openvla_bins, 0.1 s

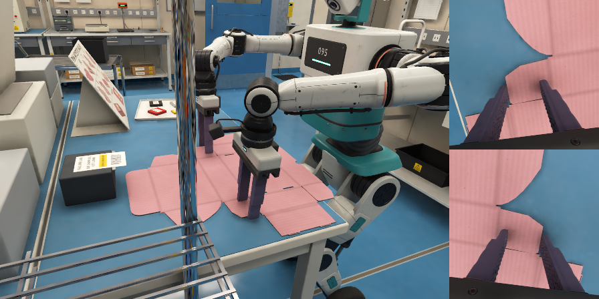R -59 -11 938, 0 93 37, -35 -35 87, 51. L 53 125 677, -6 85 52, -35 -50 79, 50. Base. Camera 431, 3 -89 -45

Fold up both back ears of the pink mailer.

129 123 124 125 129 126 100 128 122 126 132 127 129 99 128 128 128
